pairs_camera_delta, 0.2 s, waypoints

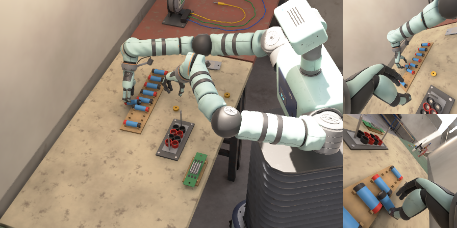R -170 -71 1999, 2 69 72, -27 70 -66, 31, tips 12 18 105, 18 62 105, 4 61 105. L 14 -83 1769, 6 70 71, 81 38 -44, 30, tips 13 -18 104, 18 -61 105, 3 -61 105. Base. Camera 1422, -5 -70 -71

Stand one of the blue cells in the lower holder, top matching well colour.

R: position x=-1 y=+3 z=+5 rotation rx=+0.0 ry=+0.2 rz=+0.1 thumb thumb_x=+0 thumb_y=+0 thumb_z=+0 middle middle_x=+0 middle_y=+0 middle_z=+0 | L: position x=+0 y=+0 z=+0 rotation rx=+0.0 ry=+0.0 rz=+0.0 grip=+1 thumb thumb_x=+0 thumb_y=+0 thumb_z=+0 index index_x=+0 index_y=+0 index_z=+0 middle middle_x=+0 middle_y=+0 middle_z=+0 | base forward=+0 left=+0 turn_left=+0.0
